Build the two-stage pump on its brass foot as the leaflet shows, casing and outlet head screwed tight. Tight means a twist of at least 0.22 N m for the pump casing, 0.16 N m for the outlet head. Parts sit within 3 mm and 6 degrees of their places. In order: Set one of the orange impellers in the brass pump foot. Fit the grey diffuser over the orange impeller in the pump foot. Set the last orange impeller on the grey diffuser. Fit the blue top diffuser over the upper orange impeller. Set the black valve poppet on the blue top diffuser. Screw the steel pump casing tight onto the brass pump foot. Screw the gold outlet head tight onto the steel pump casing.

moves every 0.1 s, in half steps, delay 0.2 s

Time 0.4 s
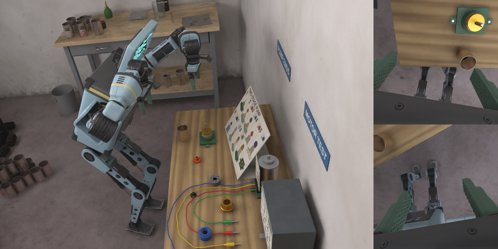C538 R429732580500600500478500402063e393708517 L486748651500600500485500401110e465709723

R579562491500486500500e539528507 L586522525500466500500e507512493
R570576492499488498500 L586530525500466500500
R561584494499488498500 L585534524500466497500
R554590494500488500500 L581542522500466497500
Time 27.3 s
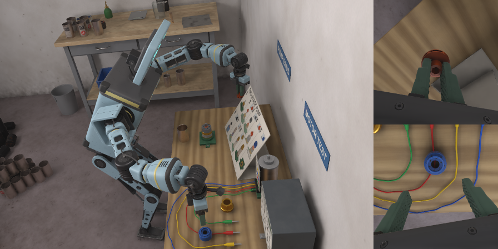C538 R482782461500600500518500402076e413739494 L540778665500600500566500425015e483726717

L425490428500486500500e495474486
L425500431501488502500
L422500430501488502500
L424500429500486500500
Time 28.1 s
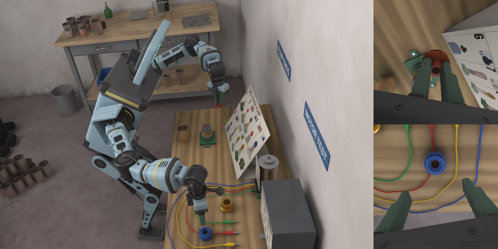C538 R482782461500600500518500402076e413740494 L507775635500600501580500440015e482717707

L431522436500486500500e498486448
L446530450500488500500
L466534468498492501500
L483526483498496501500
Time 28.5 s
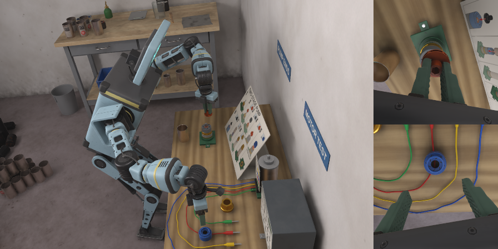C538 R482782461500600500518500402076e413740494 L492779621501600501586500448015e482715696

L494512495
hold
L500500500
hold
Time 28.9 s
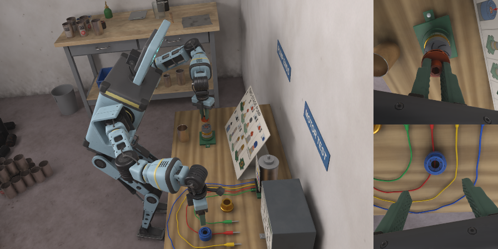C538 R482782461500600500518500402076e413740494 L490783619500600501587500450015e483716694

L502506499
L504518495498500501500
L505524494
L502524496
L502524499
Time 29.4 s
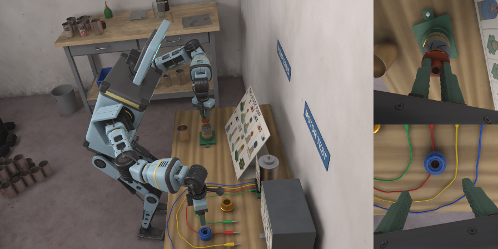C538 R482782461500600500518500402076e413740494 L491786618500600500587500450015e483718694

L500526500
L500526500
L500526500
L500524500
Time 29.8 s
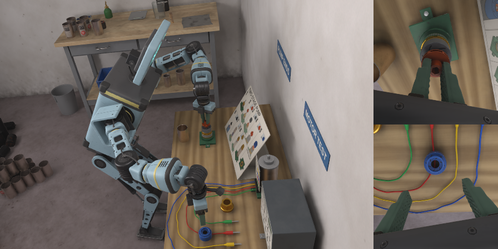C538 R482782461500600500518500402076e413739494 L491790618500600500587500450015e484720693

L500518500
hold
hold
L500522500
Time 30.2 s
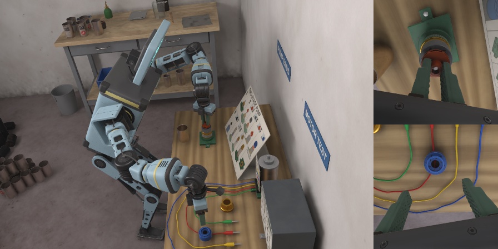C538 R482782461500600500518500402076e413740494 L491792618500600500587500450015e485721693

L500530500
L500532500
L500532500
L500534500
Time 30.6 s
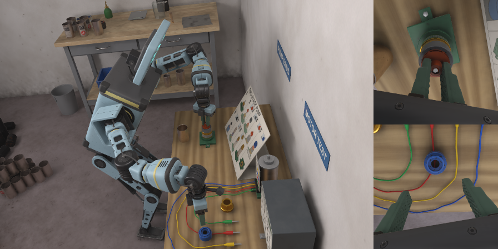C538 R482782461500600500518500402076e413739494 L491794618500600500587500450015e485722693

L500532500
L500524500
L500514500
L500506500e497492500
L500500500e497492500
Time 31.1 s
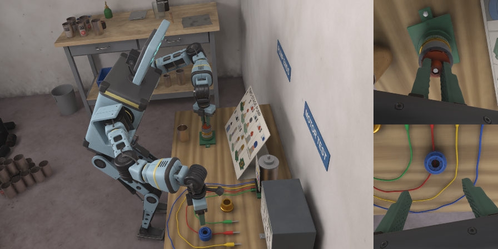C538 R482782461500600500518500402076e413740494 L491794618500600500587500450015e485723693

hold
L500498500
hold
hold
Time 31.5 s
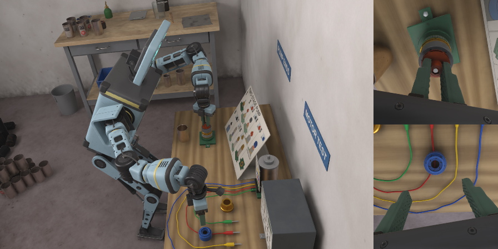C538 R482782461500600500518500402076e413740494 L491794618500600500587500450015e485722693

L500498500500498500525
hold
L500498500500500500500
hold
hold
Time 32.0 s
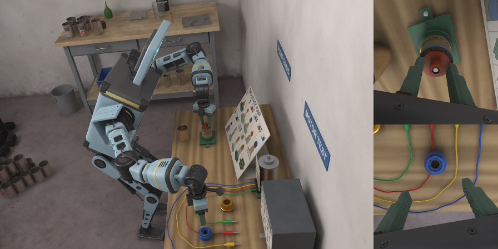C538 R482782461500600500518500402076e413740494 L491793618500600500587500451040e484721693

hold
R500514500 L500492503500498500500
R500538500 L499472506500496500500
R500564500 L498454521500474500500
R499586498 L496442547500440500500
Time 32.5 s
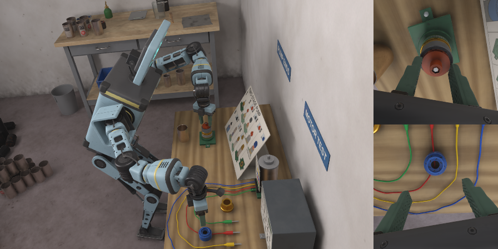C538 R482786461500600500518500402076e413741493 L491791619500600500588500452040e484720694

R499588498 L494438568500416500500e474446564
R500572500 L492440576500408500500e467444572
R500544500 L490446577500406500500
R500520500 L491450582501404502500e473484580
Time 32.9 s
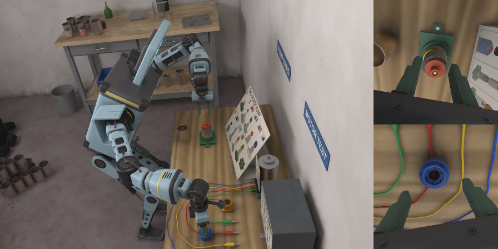C538 R482804461500600500518500402076e412747493 L489778631500600499600500506040e479709707

L492456583501406502500e481510584
L492462583500406500500e481520584
L493468585500406500500e479528583
L492476586501408502500e472522578
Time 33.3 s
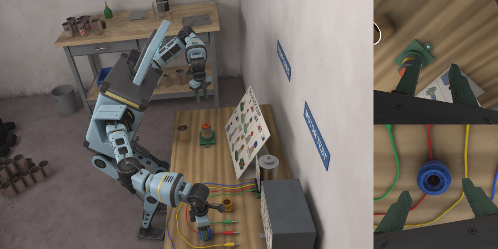C538 R482806461500600500518500402076e412748493 L487767650500600499571500571040e473709725

L493484578501418502500e470520569
L493492561500438500500e478524552
L496498539502460499500e487520534
L500500517503482500500e495506511
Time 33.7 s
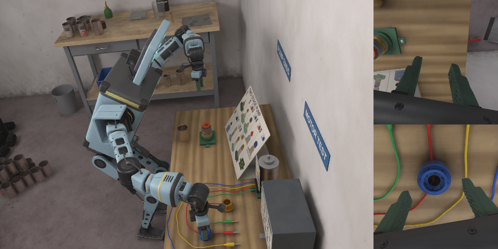C538 R482806461500600500518500402076e412748493 L486764666500600499518501598040e467714741

R500500500
L500500497500500500500
hold
L500500500
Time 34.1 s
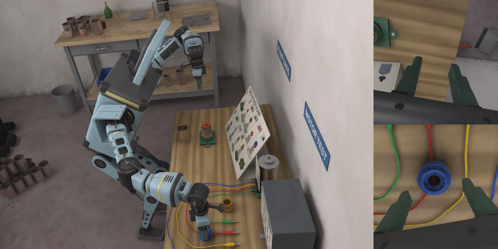C538 R482806461500600500518500402076e412748493 L486764668500600500510500600040e467715742

R503506500
R511518502
R512526504
R507530503
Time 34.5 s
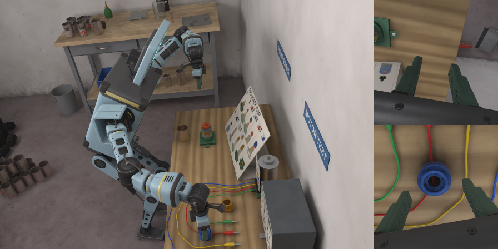C538 R483808461500600500518500402076e413749493 L486764668500600500510500599040e467715742

R502528499
R500522500
R500512500
R500506500
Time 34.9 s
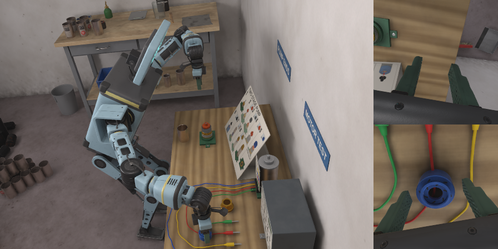C538 R484814461500600501518501402076e414751494 L486764668500600500510500599040e467715742

hold
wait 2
R500500500500500500460
R500500500500500500460
R500500500500500500460
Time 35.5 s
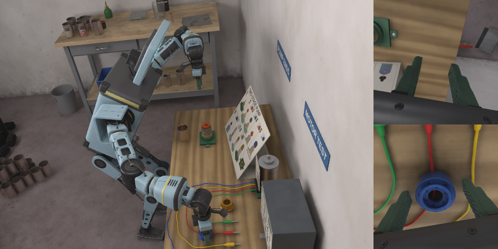C538 R484815461500600501518501402076e414751494 L486764668500600500510500599040e467715742

R500500500500500500460
R500500500500500500490
R500500500500500500490
R500490500500500500490
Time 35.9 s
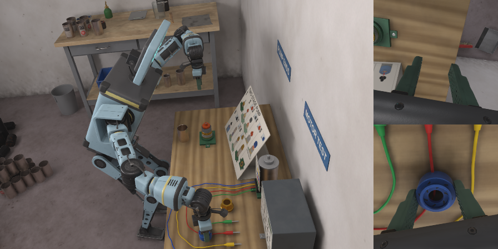C538 R484815461500600501518501402052e414751494 L486764668500600500510500599040e467715742

R500470503e492484499
R500450517e487474495
R501434540
R502428562
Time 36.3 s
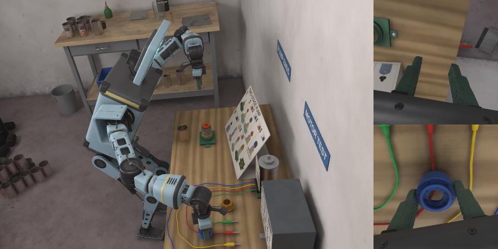C538 R484809463500600500518500402052e413748493 L486764668500600500510500599040e467715742

R504430575
R505436584
R504444590
R505450594
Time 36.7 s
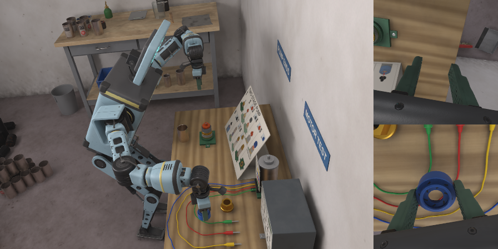C538 R485793479500600500518500402052e408744492 L486764668500600500510500599040e467715742

R506456596e507482503
R506462600e512482504
R505472601e518488509
R505480606e524490510
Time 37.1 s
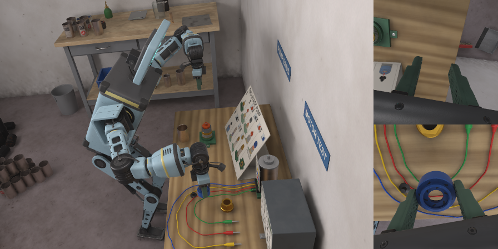C538 R486783500500600500518500402052e409741492 L486763668500600500510500599040e467715742

R507484605500500500500e531486513
R505490606
R505496606
R505500606
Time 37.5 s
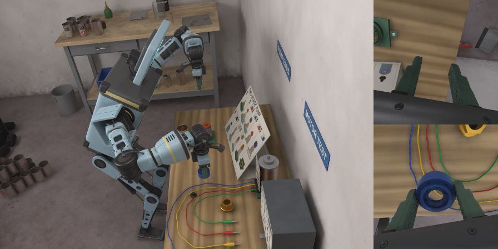C538 R487780523500600500518500402052e415738495 L486764668500600500510500599040e467715742

R505500606
R505500606e553486531
R507500607e557486536
R505498606e557486540
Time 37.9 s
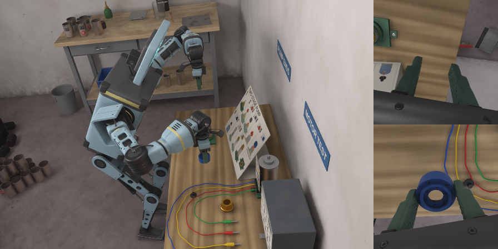C538 R487780547500600500518500402052e426736500 L486763668500600500510500599040e467715742

R505500606e557488543
R505498606e561488553
R504500604e559488557
R504500604e557490560
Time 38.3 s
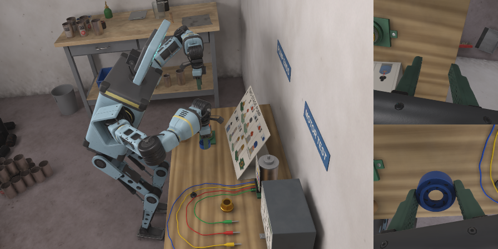C538 R488780570500600500518500402052e440733510 L486764668500600500510500599040e467715742

R507500605e557492568
R505502606e555490576
R505502606
R505504601
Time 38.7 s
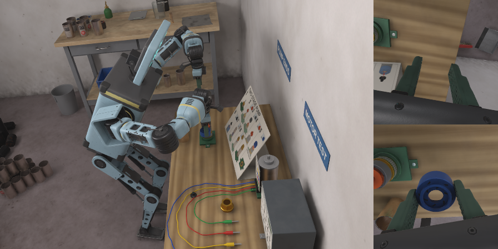C538 R489780594499600500518500402052e452731526 L486764668500600500510500599040e467715742

R504510597
R504512583
R502514559e520502550
R501512533e509498528
